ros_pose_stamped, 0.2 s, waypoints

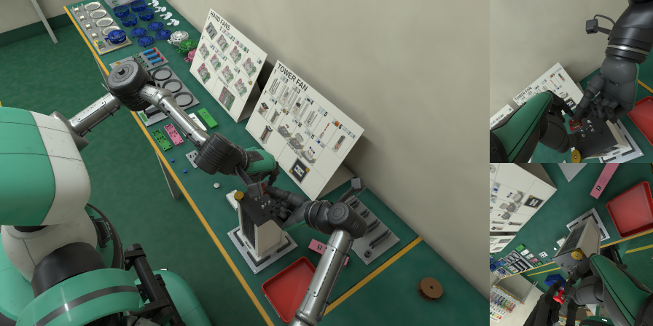R 489 -120 296, -30 96 1, 1 1 -100, 0, tips 15 41 125, 16 52 126, 6 44 64, -10 41 57, -21 40 52. L 479 -102 303, 1 0 -100, -100 -7 -1, 20, tips 15 -23 125, 15 -71 126, 6 -43 74, -10 -40 66, -22 -39 60. Base. Camera 214 -474 985, 31 53 -79, 84 -55 -4
right_pose: {position: {x: 0.4889, y: -0.1203, z: 0.2961}, orientation: {x: -0.696, y: -0.110, z: 0.101, w: 0.702}}
right_gripper: {position: 0.0000}
right_thumb: {thumb_x: 0.0155, thumb_y: 0.0409, thumb_z: 0.1246}
right_index: {index_x: 0.0164, index_y: 0.0525, index_z: 0.1256}
right_middle: {middle_x: 0.0065, middle_y: 0.0436, middle_z: 0.0643}
right_ring: {ring_x: -0.0099, ring_y: 0.0407, ring_z: 0.0571}
right_little: {little_x: -0.0214, little_y: 0.0405, little_z: 0.0518}
left_pose: {position: {x: 0.4791, y: -0.1017, z: 0.3034}, orientation: {x: -0.731, y: 0.683, z: -0.002, w: 0.003}}
left_gripper: {position: 0.0196}
left_thumb: {thumb_x: 0.0147, thumb_y: -0.0226, thumb_z: 0.1246}
left_index: {index_x: 0.0150, index_y: -0.0710, index_z: 0.1256}
left_middle: {middle_x: 0.0064, middle_y: -0.0434, middle_z: 0.0740}
left_ring: {ring_x: -0.0099, ring_y: -0.0401, ring_z: 0.0661}
left_little: {little_x: -0.0216, little_y: -0.0392, little_z: 0.0598}
base: {forward: 0.0000, left: 0.0000, turn_left: 0.000}

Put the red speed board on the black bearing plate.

right_pose: {position: {x: 0.4889, y: -0.1202, z: 0.2962}, orientation: {x: -0.696, y: -0.111, z: 0.100, w: 0.702}}
right_thumb: {thumb_x: 0.0177, thumb_y: 0.0522, thumb_z: 0.1204}
right_index: {index_x: 0.0183, index_y: 0.0438, index_z: 0.1217}
right_middle: {middle_x: 0.0065, middle_y: 0.0436, middle_z: 0.0642}
right_ring: {ring_x: -0.0099, ring_y: 0.0409, ring_z: 0.0576}
right_little: {little_x: -0.0210, little_y: 0.0405, little_z: 0.0517}
left_pose: {position: {x: 0.4791, y: -0.1019, z: 0.3037}, orientation: {x: -0.731, y: 0.683, z: -0.003, w: 0.003}}
left_gripper: {position: 0.0183}
left_thumb: {thumb_x: 0.0147, thumb_y: -0.0245, thumb_z: 0.1241}
left_index: {index_x: 0.0149, index_y: -0.0692, index_z: 0.1251}
left_middle: {middle_x: 0.0063, middle_y: -0.0433, middle_z: 0.0741}
left_ring: {ring_x: -0.0100, ring_y: -0.0400, ring_z: 0.0662}
left_little: {little_x: -0.0214, little_y: -0.0393, little_z: 0.0600}
base: {forward: -0.0002, left: 0.0001, turn_left: 0.000}
